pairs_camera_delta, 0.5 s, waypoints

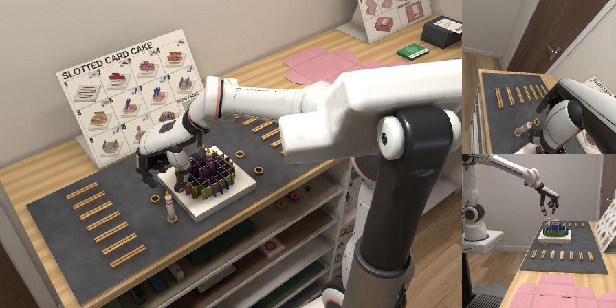R -159 72 1094, -1 74 67, -97 -16 16, 25, tips 21 34 176, 22 99 178, 9 62 105, -14 57 94, -30 55 85. Base. Camera 914, -4 -75 -66

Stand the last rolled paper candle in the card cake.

position x=+2 y=+17 z=+14 grip=-17 thumb thumb_x=+0 thumb_y=+11 thumb_z=+0 index index_x=+0 index_y=-13 index_z=+0 middle middle_x=+0 middle_y=+1 middle_z=+0 ring ring_x=+0 ring_y=+0 ring_z=-1 little little_x=+0 little_y=+0 little_z=+0
